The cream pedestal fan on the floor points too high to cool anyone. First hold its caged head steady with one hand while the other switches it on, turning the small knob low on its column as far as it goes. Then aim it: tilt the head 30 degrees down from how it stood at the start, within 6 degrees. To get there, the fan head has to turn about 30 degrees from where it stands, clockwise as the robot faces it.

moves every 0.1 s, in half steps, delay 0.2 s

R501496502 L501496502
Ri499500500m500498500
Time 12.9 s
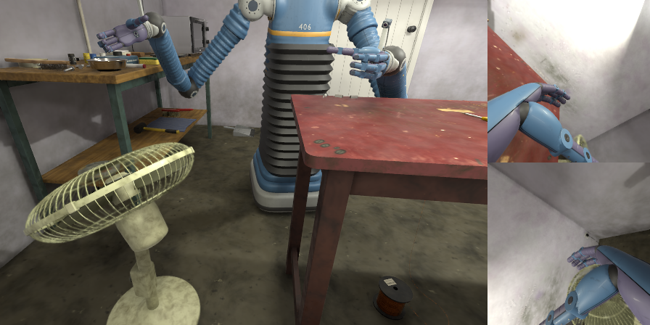C525 R413495464534496406415541467116t515473639i523611642m506611642r489611637e427561618 L561508425402491484486488598116t515527639i523389642m506389642r489389637e674565546

Ri497500500m499475498r500488501
Ri495500500m499442479r499450491
Ri494500500m500433453r500428464
Ri495500500m501454450r502439437
Rm502482463r502472445
Rr502494471
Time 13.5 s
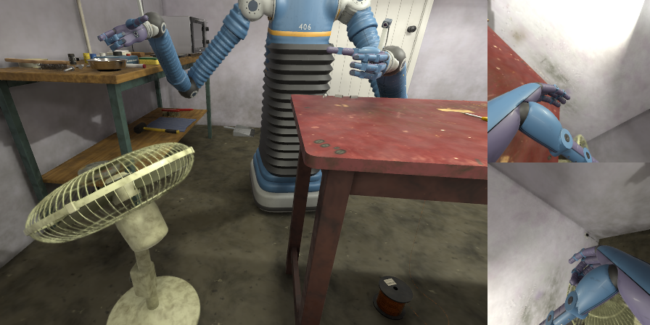C525 R413495464534496406415541467089t515473639i517611642m505543608r489546614e427561618 L561508425402491484486487598116t515527639i523389642m506389642r489389637e673565546

Rm500499492r501500492
Rt500501500
R505510504500500504500t500504502i500496500r500500499 L494494510t500497501i500504500m500504500r500504500
R508532507501500513500t500507503i500493500 L480492521503500501500t500496502i500505500m500505500r500505500
R510558510501500525500t500510502i500490500e523516540 L461490536507500500500i500505500m500505500r500505500
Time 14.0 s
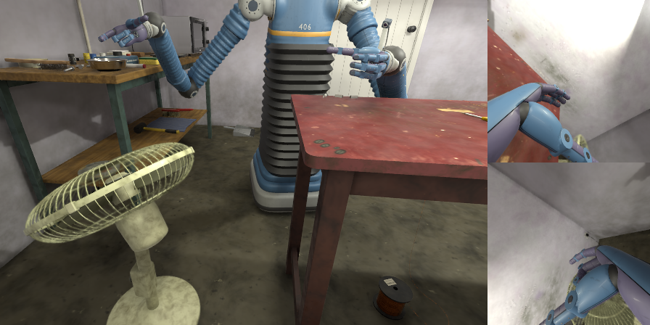C525 R413495464534496406415541467085t515473639i515611642m506534581r491531571e427561618 L561508425402491484486487598116t515527639i523389642m506389642r489389637e673565546

R511580515502500531500t500510501i500490500e529518555 L446486550509502499500t500495502i500501500m500501500
R512594516502500536500t500508502i500489500e535518561 L440486556510502501500t500498501i500501500m500501500e453520511
R513596518501500538500t500510500i500489500e538516561 L437486555510500501500m500501500e475506501
R512596521500500537500t500510500i500489500e537514560 L437490555512500500500t500501500e491494489
R510598522500498537500t500504499i500495500e537514557 L437492555512502500500e497490483
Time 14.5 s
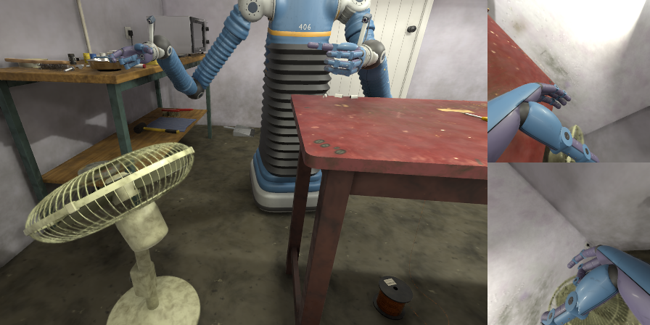C525 R416516466534507406407518468062t515487642i515595642m506534581r491531571e433565630 L548506436402491484486480597111t515521641i523395642m506394642r489394637e663571549

R509598523499496538500t500500499i500496500e539514551 L436494553513502502500e498488480
R507596524499496538500t500500497e539512547 L436496553513502502500e486492483
R505596525498496536500t500504498e542514540 L436500553514502501500e465504495
R505598525498496536500t500504500e545516534 L433502552517502502500e464502491
R505598525496496537500t500502501i500498500e547518526 L434506550517502502500e463502492
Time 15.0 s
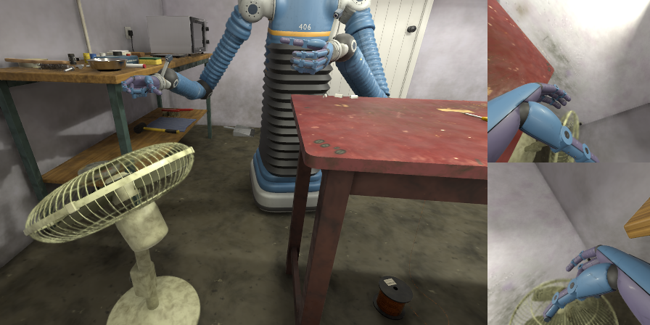C525 R418546473532519407408482465051t515494641i515585642m506534581r491531571e446569647 L529506451402493484487467594112t515522641i523395642m506395642r489394637e658570546

R507598524495496535500t500505501i500494499m500500498r500500498e550520519 L436510549517500502500e449510504
R507598524495496535500t500502500i499500500m501500500r500501500 L435518547520500502500e436520516
R507596524495498535500t500501500i500502500r500500501 L434524543521502504500e430522522
R507598524493498536500m500500501r500500501 L435532540524502505500e431522528
R508598521493496536500 L438538536524500505500e435520531
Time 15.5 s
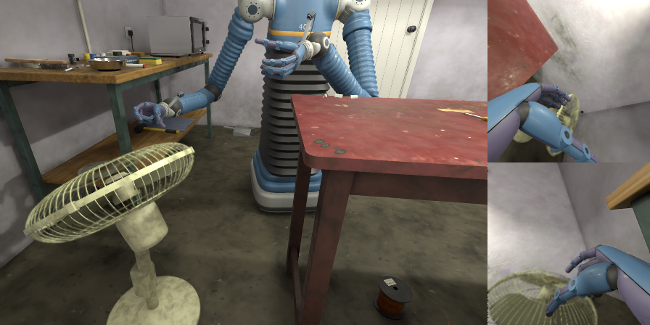C525 R418572479528525407419453463045t515499643i515583642m507534580r491532570e457574652 L512510463402493483489452587112t515522641i523395642m506395642r489394637e647572547

R509598520493498536500 L441546530525500504500
R508600518491498536500e566534466 L446554522525500504500
R511600515491498536500 L450560517524500505500e469508518
R512602514491500536500 L453566511524500505500e493498500
R513600511491502536500 L461568504524500505500e493500500
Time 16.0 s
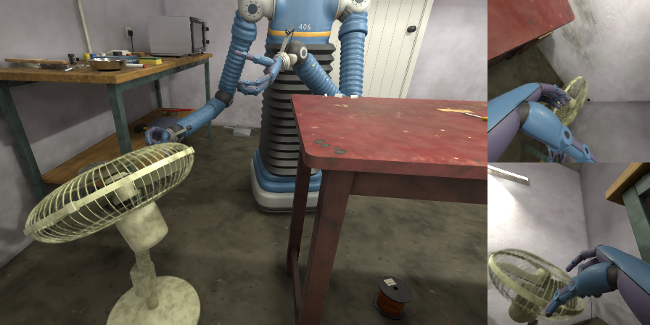C525 R420600484521526406441427467047t515498642i515585642m506534580r491531571e474582648 L496523470402493482492433574112t515522641i523395642m506395642r489394637e631578556

R516600507488504535500 L466570501524500505500e500496493
R518602503488504535500 L467574498522500506500e504496491
R521600500490506534500 L471574494522500506500e494500501
R521600497490508534500 L474576492522500506500e484504509
R523600491487510533500 L476572491519500505500e492498498
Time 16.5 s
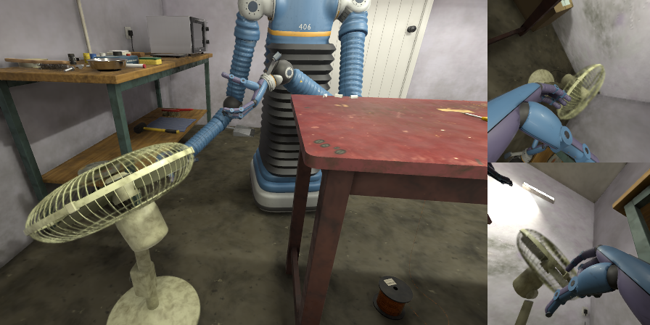C525 R424628485510521403468408477047t515498642i515585642m506534580r491531571e488589632 L485543470402491480496418558112t515522641i523395642m506395642r489394637e630577555

R525592488489510529500 L480568489518500503500e498496492
R523580484492510526500 L484562488516500504500e503492485
R520562486494510522500 L488548491512500505500e500494488
R516542488496508516500 L493534492508500502500e495496496
R509522495498504508500 L496518498504500500500e495498499
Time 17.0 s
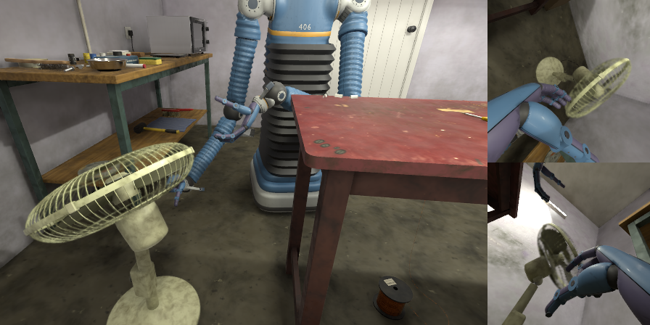C525 R429653482495511401492401489047t515498642i515585642m506534580r491531571e490591608 L479562467403490479500410543112t515522641i523395642m506395642r489394637e628577555

R503504498 L498504501
R501498502
hold
hold
L503496501
hold
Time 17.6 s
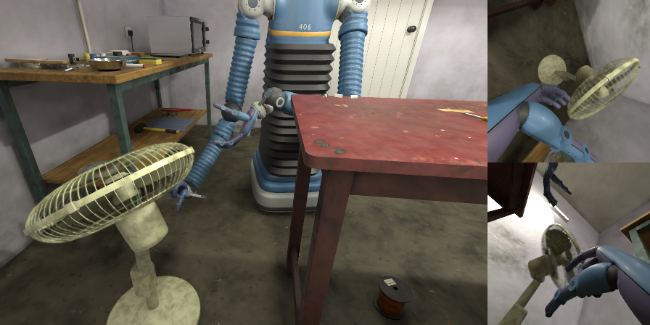C525 R430658481492509401498400491047t515498642i515585642m506534580r491531571e488590599 L478566466403490478500408540112t515522641i523395642m506395642r489394637e628577555

R500492500 L504492502
hold
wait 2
E498493
R501494502 E493471
E487441
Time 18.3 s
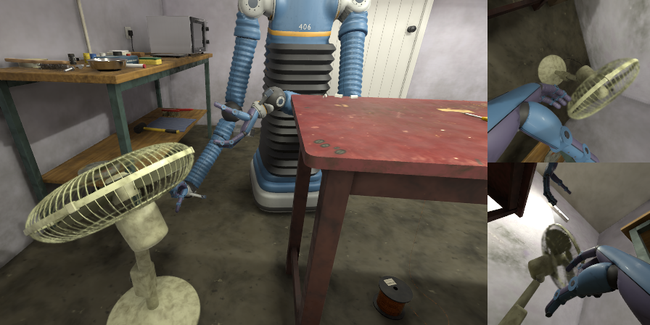C525 R430657481492510401497400491047t515498642i515585642m506534580r491531571e488590599 L479566466403490478500408540112t515522641i523395642m506395642r489394637e628577555

E482420
E481419
E486441
hold
hold
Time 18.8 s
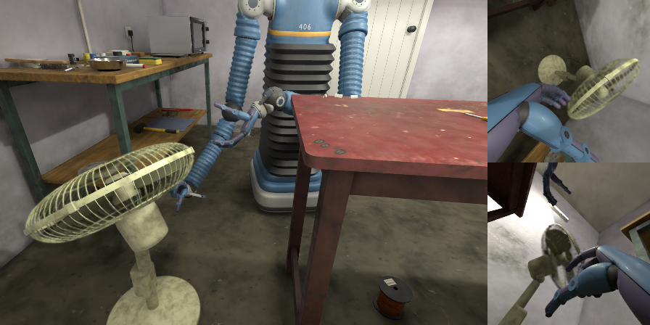C525 R430657481492509401497400491047t515498642i515585642m506534580r491531571e488590600 L479566466403490478500408540112t515522641i523395642m506395642r489394637e628577555

hold
hold
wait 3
R500494500 L501494502
Re496504501
Re500512507
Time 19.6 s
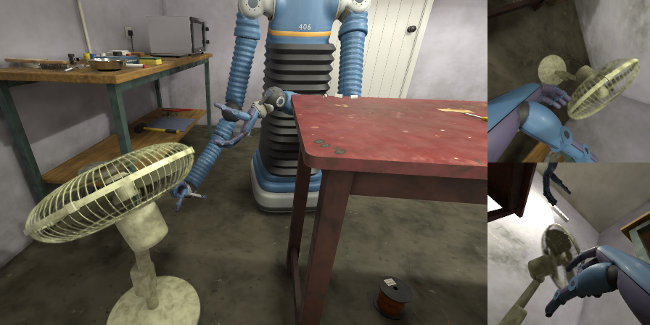C525 R430657481492509401497400491047t515498642i515585642m506534580r491531571e488590600 L479566466403490478500408540112t515522641i523395642m506395642r489394637e628577555

R501496502e505518511
Re509522513 Le495516493
Re510524515 L503492500e494518492
Re512528516 L501492502e493524490
R502492499498500501500e513534518 Le492528489
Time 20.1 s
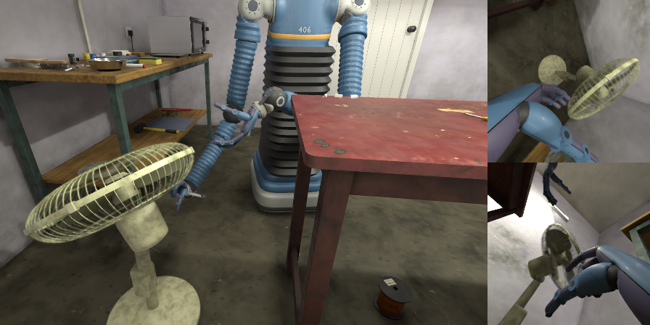C525 R430657481492510401497400490047t515498642i515585642m506534580r491531571e489594603 L479566466403490478500408540112t515522641i523395642m506395642r489394637e628579554

Re515536521 Le492532489
Re513540522 Le491534487
R500492500e513542522 L501492502e490536485
Re515544524 Le487540485
Re514546524 Le487542485
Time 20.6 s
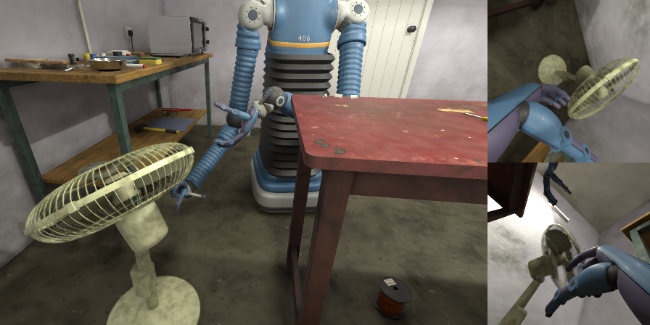C525 R430657481492510401498400490047t515498642i515585642m506534580r491531571e494605611 L479565466403490478500408540112t515522641i523395642m506395642r489394637e626589551

Re512546524 L502494499e486542483
Re510546522 Le485542481
Re509546520 L501492502e483544483
Re509546520 Le481544484
Re508546519 Le481544484
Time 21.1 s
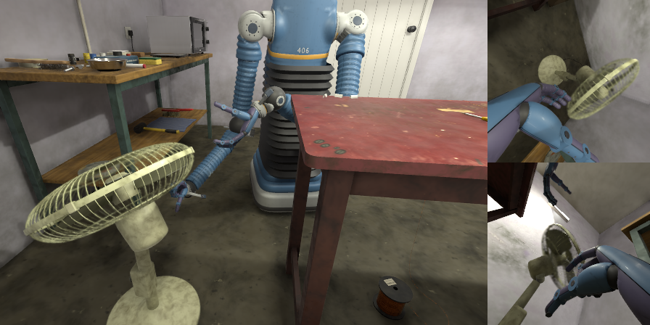C525 R430657481492510401498400490047t515498642i515585642m506534580r491531571e498618619 L479565466403490478500408540112t515522641i523395642m506395642r489394637e622601547

Re507546517 Le480544482
Re505546518 Le479544480
Re504546517 Le479544480
Re503546515 Le479542480
Re503544515 Le478542481
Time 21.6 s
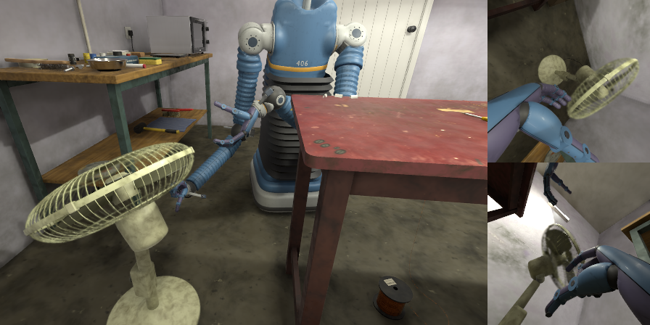C525 R430657481492510401498400490047t515498642i515585642m506534580r491531571e499628624 L479565466403490478500408540112t515522641i523395642m506395642r489394637e618611543

Re502544513 Le477542480
Re502546513 L501498502e477542479
R501496502e501546512 Le477542477
Re499546513 Le475540476
Re498542511 Le476536478
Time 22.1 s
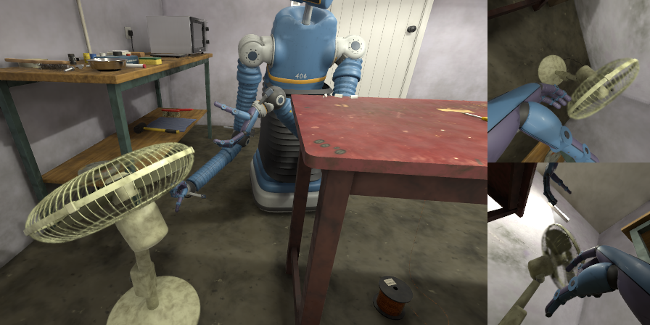C525 R430657481492510401498400490047t515498642i515585642m506534580r491531571e500639629 L479565466403490478500408540112t515522641i523395642m506395642r489394637e613622537

Re498534508 Le479530482
R499496503e498526504 L499496503e484524486
R499498503e499520503 Le487520491
Re498518501 L501500502e490518495
R501500502 Le493514497
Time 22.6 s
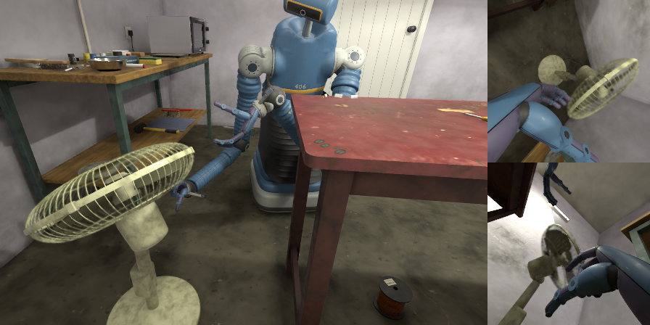C525 R430657481492509401498400491047t515498642i515585642m506534580r491531571e500649632 L479565466403490478500408540112t515522641i523395642m506395642r489394637e607631532

L503500501
hold
hold
hold
hold
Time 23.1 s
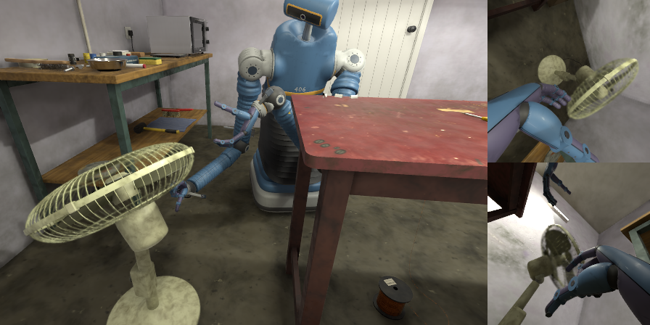C525 R430657481492509401498400491047t515498642i515585642m506534580r491531571e500652633 L479565466403490478500409540112t515522641i523395642m506395642r489394637e605634530

hold
L495508470502494492500t500499500i500502500m500502500r500502500e518478453
L489518436504488483500t500495500i500505500m500505500r500505500e536448407
L482524415503482479500t500492500i500508500m500508500r500508500e545420383
L478524408501480478500t500491503i500510500m500510500r500510500e541400380
